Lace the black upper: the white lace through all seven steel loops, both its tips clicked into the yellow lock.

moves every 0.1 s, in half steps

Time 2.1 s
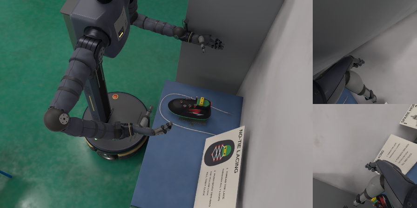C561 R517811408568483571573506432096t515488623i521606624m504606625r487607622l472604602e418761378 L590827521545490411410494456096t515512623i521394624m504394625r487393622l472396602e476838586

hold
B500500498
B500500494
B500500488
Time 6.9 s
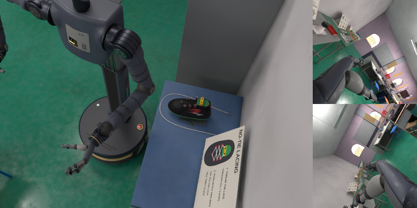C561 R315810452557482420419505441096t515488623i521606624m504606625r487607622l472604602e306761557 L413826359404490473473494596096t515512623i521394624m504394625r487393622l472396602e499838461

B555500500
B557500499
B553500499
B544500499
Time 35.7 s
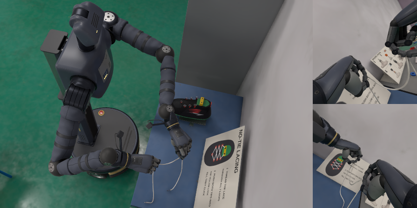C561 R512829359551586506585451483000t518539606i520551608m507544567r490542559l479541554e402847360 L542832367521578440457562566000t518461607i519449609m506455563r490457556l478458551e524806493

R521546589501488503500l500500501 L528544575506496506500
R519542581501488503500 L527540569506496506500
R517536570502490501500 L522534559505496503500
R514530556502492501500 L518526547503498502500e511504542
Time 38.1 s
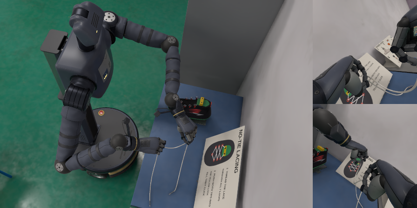C561 R518842384548587512588453493000t518539606i520551608m507544567r490542560l478541554e407854365 L550844388520582446452556567000t518461607i519449609m506455563r490457556l478458551e530811511

hold
hold
hold
hold
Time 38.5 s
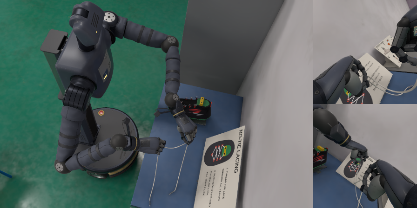C561 R518842384548587512588453493000t518539606i520551608m507544567r490542560l478541554e407854365 L550844388520582446452556567000t518461607i519449609m506455563r490457556l478458551e530811511

hold
hold
hold
hold
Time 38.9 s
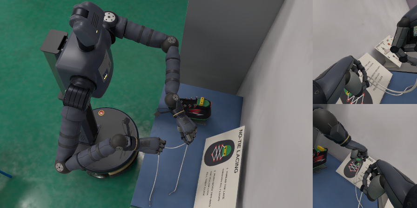C561 R518842384548587512588453493000t518539606i520551608m507544567r490542560l478541554e407854365 L550844388520582446452556567000t518461607i519449609m506455563r490457556l478458551e530811511

hold
hold
hold
hold
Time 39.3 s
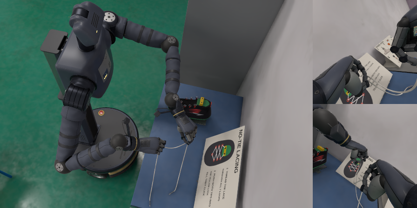C561 R518842384548587512588453493000t518539606i520551608m507544567r490542560l478541554e407854365 L550844388520582446452556567000t518461607i519449609m506455563r490457556l478458551e530811511

hold
hold
hold
hold
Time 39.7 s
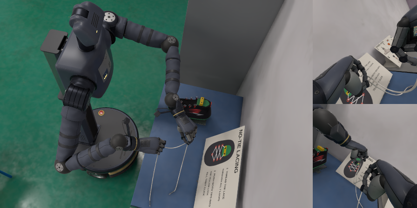C561 R518842384548587512588453493000t518539606i520551608m507544567r490542560l478541554e407854365 L550844388520582446452556567000t518461607i519449609m506455563r490457556l478458551e530811511

hold
hold
hold
hold
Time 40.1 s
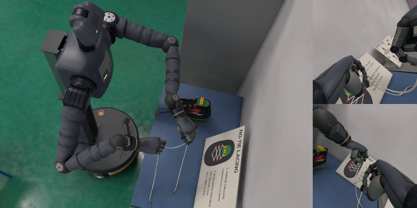C561 R518842384548587512588453493000t518539606i520551608m507544567r490542560l478541554e407854365 L550844388520582446452556567000t518461607i519449609m506455563r490457556l478458551e530811511

hold
hold
hold
hold
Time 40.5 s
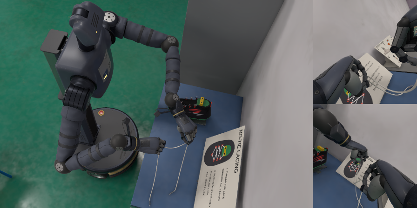C561 R518842384548587512588453493000t518539606i520551608m507544567r490542560l478541554e407854365 L550844388520582446452556567000t518461607i519449609m506455563r490457556l478458551e530811511

hold
hold
hold
hold
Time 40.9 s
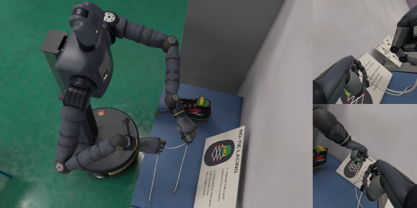C561 R518842384548587512588453493000t518539606i520551608m507544567r490542560l478541554e407854365 L550844388520582446452556567000t518461607i519449609m506455563r490457556l478458551e530811511

hold
hold
R502508508501500503500 L504508505502500501500
R503518518501502503500 L507518512503498502500
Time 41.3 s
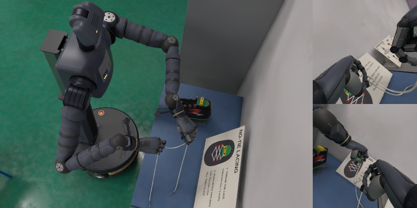C561 R518843385547587512588453493000t518539606i520551608m507544567r490542560l478541554e407854365 L551845388519582446452556567000t518461607i519449609m506455563r490457556l478458551e530811511

R505532534501504503500 L515532521507496504500
R506546546500504504500 L519546529507496507500
R508556555501506506500 L522552536507496507500
R508560558501506506500 L524558537510496506500e502504515
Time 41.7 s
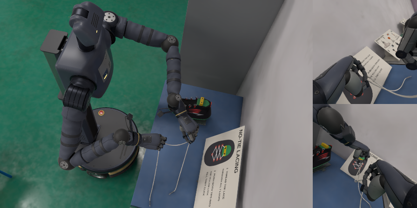C561 R520852394545589511589456489000t518539606i520551608m507544567r490542560l478541554e409861373 L555854394518585451447550569000t518461607i519449609m506455563r490457556l478458551e530813515

R508560558500506507500 L524558537511496509500
R507560556500506507500 L525558535509496508500
R507560556501506506500 L522560536509496508500
R507562556501506506500 L521560535509496508500
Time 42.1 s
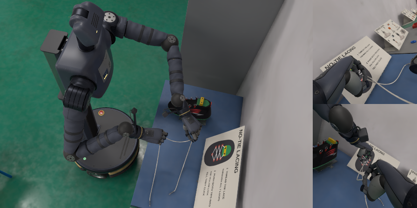C561 R521866406541591510591460485000t518539606i520551608m507544567r490542560l478541554e410869386 L560867402513590458443542570000t518461607i519449609m506455563r490457556l478458551e530815517

R508566550502508508500 L516560531509496508500
R510568544504512509500 L509566527510496511500e498508496
R509572539507516512500 L503570521510496511500e495508492
R509574534509518513500 L500570519509496513500
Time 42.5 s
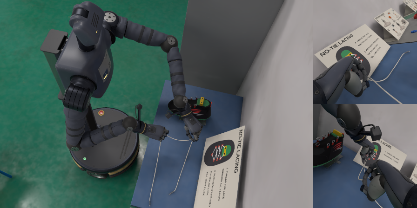C561 R523881416535593509591468476000t518539606i520551608m507544567r490542560l478541554e411874402 L562882408508593465438532571000t518461607i519449609m506455563r490457556l478458551e529817517

R510576533506518513500e506510542 L495572518509496513500
R510576533506518513500e513504513 L497572519507496512500
R509572527507516512500e518502497 L496570517508496510500
R507566523507514512500e520502491 L496562514508496510500
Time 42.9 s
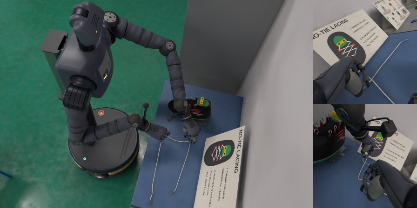C561 R525898423528596510590478462000t518539606i520551608m507544567r490542560l478541554e413876408 L561898413500596470433522571000t518461607i519449609m506455563r490457556l478458551e527822514

R505554518505512510500e523502486 L495552511508498510500
R503542514505508508500e520500487 L497542508507498507500
R502528508504506505500e513500494 L500526504504500505500
R501516503502504504500r500500501 L498516503503500502500
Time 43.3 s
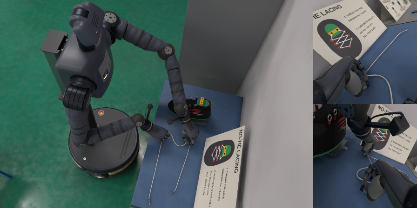C561 R526908426523597512588485455000t518539606i520551608m507544567r490542560l478541554e417876405 L560907415495597475431515571000t518461607i519449609m506455563r490457556l478458551e526823510

R501506503t500499500i500501499m500499502r500500502l500499501 L500506500502500501500t500498498i500502497m500501503r500501502l500501501
Rt500494500i499509499m500499505r500500503l500500502 L499502502t500505500i499493498m500501506r500502506l501502506
Rt499491500i498514500m500500506r499501503l500500503 L502498501t499510501i498487499m500502507r500501506l500501506
Rt500491501m499500505r500500502 Lt499511502i498487500m500500508r500502508l501502507
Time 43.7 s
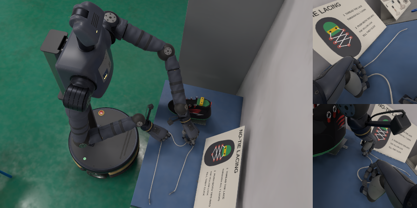C561 R526908426522597512588486454002t518534606i519558607m507543572r490542562l478540556e418876406 L560908415494597476431514571000t518465606i519443607m506457568r490459561l479460555e526823509

Rr500500502 Lt500507501i499492501m500500506r500501505l500501504
Rm500500501l500500501 Lt500502499m500499503r500501503
Lm500500502r500500501
Rr500499501
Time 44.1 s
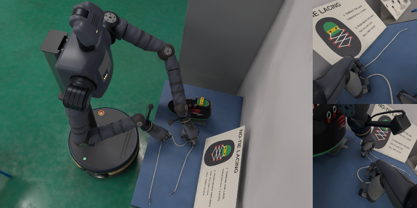C561 R526908426522597512588486454010t518529607i518565608m506543574r490542564l478540558e418876406 L560908415494597476431514571010t517471606i518435608m506457574r490460566l478461559e526823509

R498494499l501499501 L498492499498500499500
R496486495498500499500t500503500i500497500r500499502 L498482499498498496500t500497500i500503500
R492476486498502496500t500503499i500497499m500500499r500499500 L498466503494498494500t500498499i500503499m500500499
R487468475497506493500t500503500i500497500m499500500r500499501 L496450507493496493500t500497500i500503500m500499500
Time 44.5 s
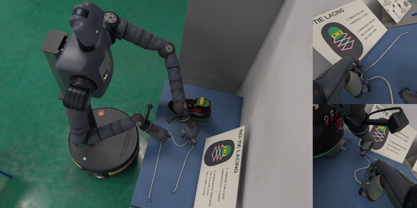C561 R525905424524596511587484454007t518531606i518563608m506543574r490540566l479539559e416876405 L560903415498596473431518570007t517469606i518437608m506457574r490460566l478461559e527824513

R487466456495510492500t500501499i500498499r500499500 L495432516491496492500t500499499i500502499
R490468437494512491500t500501500i500499500m500500501l500500501 L490418522489496491500t500499500i500501500m500500501e513482565
R492472424495514490500t500500499i501498499m501500500l500499500 L491408530491496492500i500502499m499500500
R492476416495516490500t499500500i500500501r500501500 L490404534492496495500t500501501i500500501
